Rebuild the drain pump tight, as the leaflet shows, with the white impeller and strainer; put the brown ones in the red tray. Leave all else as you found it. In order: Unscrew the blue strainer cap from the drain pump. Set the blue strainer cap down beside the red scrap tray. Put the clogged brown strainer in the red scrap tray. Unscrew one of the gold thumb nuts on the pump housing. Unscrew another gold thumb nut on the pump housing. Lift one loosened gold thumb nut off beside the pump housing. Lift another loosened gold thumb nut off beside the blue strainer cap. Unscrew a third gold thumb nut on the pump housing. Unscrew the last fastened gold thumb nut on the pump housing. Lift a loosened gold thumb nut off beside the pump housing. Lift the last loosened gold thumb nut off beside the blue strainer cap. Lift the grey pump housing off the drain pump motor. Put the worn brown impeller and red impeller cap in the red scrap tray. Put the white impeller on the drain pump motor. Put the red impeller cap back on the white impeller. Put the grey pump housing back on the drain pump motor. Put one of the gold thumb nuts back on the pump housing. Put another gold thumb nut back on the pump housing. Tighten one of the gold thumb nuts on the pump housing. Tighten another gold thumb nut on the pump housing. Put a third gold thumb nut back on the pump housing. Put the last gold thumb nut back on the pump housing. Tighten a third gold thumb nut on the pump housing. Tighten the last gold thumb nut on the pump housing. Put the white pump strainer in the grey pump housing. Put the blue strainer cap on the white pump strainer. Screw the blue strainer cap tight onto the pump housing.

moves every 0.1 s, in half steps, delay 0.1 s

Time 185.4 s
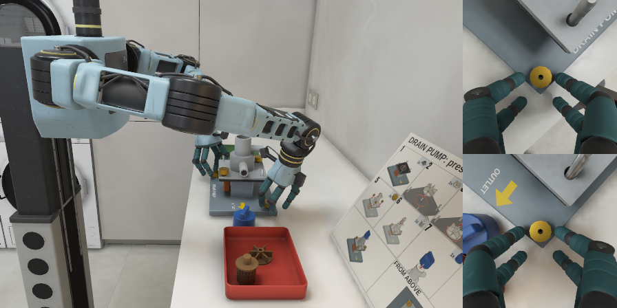C520 R534609453482597519573500568035t519474631i519526631m481526631r481474631e484535399 L492609509518597482429500430036t519526631i519474631m481474631r481526631e460540591

R497510500 L499508499
hold
hold
L497500500
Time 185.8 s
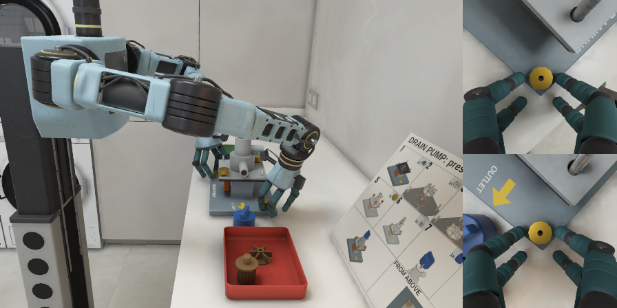C520 R534611454482597519573500568035t519474631i519526631m481526631r481474631e484536399 L492611509518597482429500430036t519526631i519474631m481474631r481526631e461540591

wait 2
R499498499
Rt500505500i500494500m500495500r500507501 L497500497500498500500t500493500i500508500m500505500r500495500
R500498500500496500500r500510501 Lt500490500i500510500
R500498500501492499500t500505500m500495500r500504500 L497498497499496501500t500496500i500505500m500505500
Rt500505500i500494500m500495500r500505500 Lt500496500i500505500m500505500r500496500
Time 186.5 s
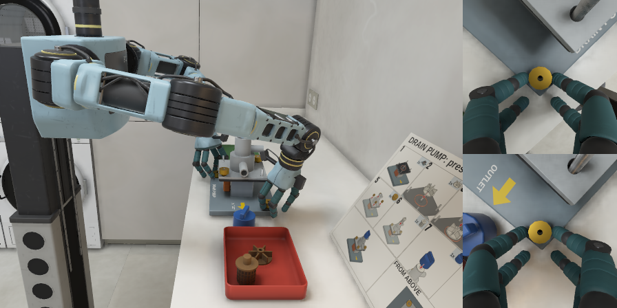C520 R534611454482597519572500569027t519478631i519521631m481522631r481480631e485536400 L492611509518597482430500429023t519520631i519480631m481478631r481522631e461541591

Ri500497499r500502499 Lt500501500i500500499m500505500r500496500
Rt500515494i500477490m500477491r500524490 Lr500496500
Rt500529484i500458472m500460473r500542472 Lt500489496i500518493m500516494r500484494
Rt500533479i500453463m500458466r500543465 Lt500472486i500540476m500536477r500463477
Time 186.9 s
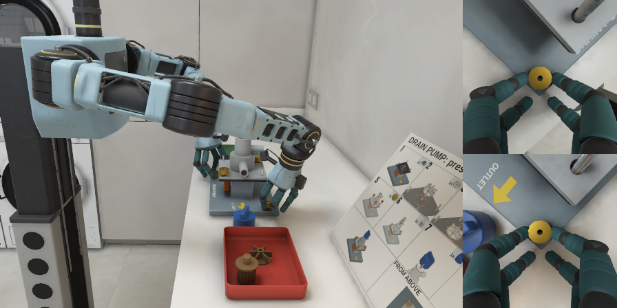C520 R534611454482597519571499571020t519482631i519519631m481509628r481493627e485536400 L492611509518597482430499428024t519520631i519480631m481483631r481518631e460541591

Rt500527485i500457471m500472479r500528479 Lt500462475i500551457m500546458r500454459
Rt500523488i500461475m500476483r500524483 Lt500465478i500548460m500534469r500466470
Rt500521490i500463478m500478486r500522486 Lt500469482i500546465m500530475r500470476
Rt500521490m500479486r500521486 Lt500471484i500545467m500528477r500472478
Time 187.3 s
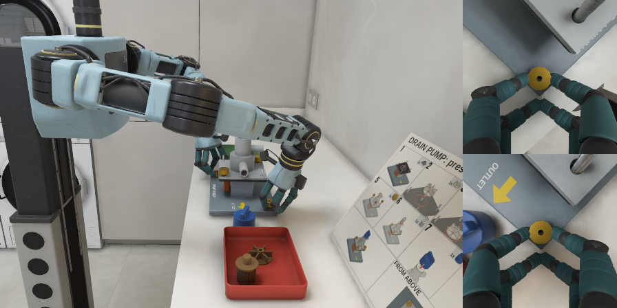C520 R534611454482597519571499571019t519483629i519519631m481506626r481496626e485536400 L492611509518597482430499428018t519517629i519482630m481496625r481505625e460541591

Rt500520490i500464479m500480487 Li500544468m500528478r500472479
Rt500520491i500465480r500520487 Lt500472485i500544469m500527479
Lr500473480
R497498497i500464478r500521486 Li500543469
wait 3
R499482501500498500500 L496484499
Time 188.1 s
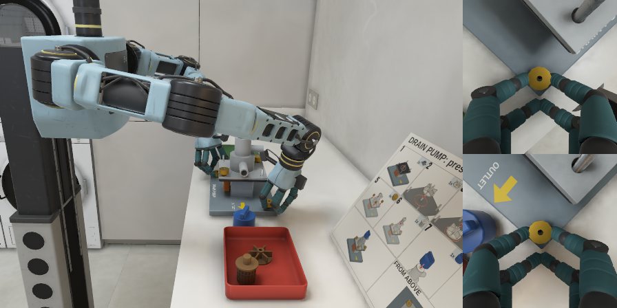C520 R534611453482597519571499571019t519483629i519518631m481506626r481496626e485536400 L492611509518597482430499428018t519517629i519482630m481496625r481505625e460541591

R499462504500492500500 L496464496500496500500
R500428514500480500500 L496434487500488500500
R502402527500468500500e513456532 L497408477501478499500
R505394544500448500500 L494398461501462499500
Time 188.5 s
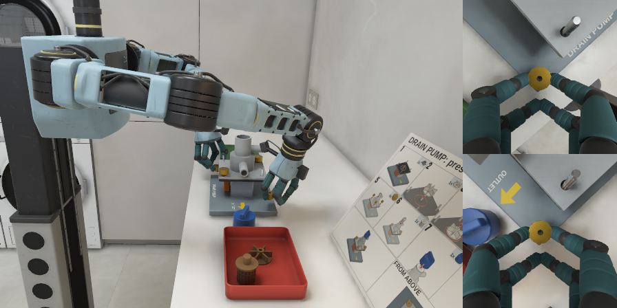C520 R535603455481597517565499576019t519483630i519518631m481506626r481496626e485533400 L492603508519597482434499425018t519517629i519482630m481496625r481505625e461539591

R507404556500434500500 L492404448500448500500e558466445
R505432555499434501500 L492428448500448500500
R502458544500446500500 L495454456500456500500t500473486m500526480r500474481
R499480527500466500500 L495478473500472500500
